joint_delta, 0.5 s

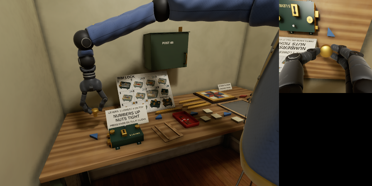R joints 101 6 -114 81 -69 13 106, 830 100 155, 1 -1 -100, 51 86 0, 31, tips 0 -27 176, 15 26 178, -15 27 177. Torso joints 719. Base. Camera 160 427 484, 66 -68 -34, -73 -68 -5

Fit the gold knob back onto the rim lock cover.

R509599515699495440588485t500539479i500468486m500468487 T501 B500500500
